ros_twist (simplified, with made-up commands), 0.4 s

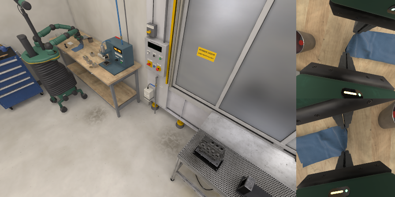R 669 1 170, 13 5 -99, 99 2 13, 4. L 685 100 174, 13 -10 -99, -99 -1 -13, 2. Base. Camera -597 -2627 1442, 53 44 -72, 63 -77 -1

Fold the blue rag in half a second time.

right_twist: {linear: {x: 0.016, y: 0.000, z: -0.020}, angular: {x: 0.01, y: -0.03, z: 0.00}}
right_gripper: {position: 0.005}
left_twist: {linear: {x: 0.020, y: 0.000, z: -0.023}, angular: {x: -0.01, y: -0.03, z: 0.00}}
left_gripper: {position: 0.000}
cmd_vel: {linear: {x: 0.000, y: 0.000}, angular: {z: 0.000}}
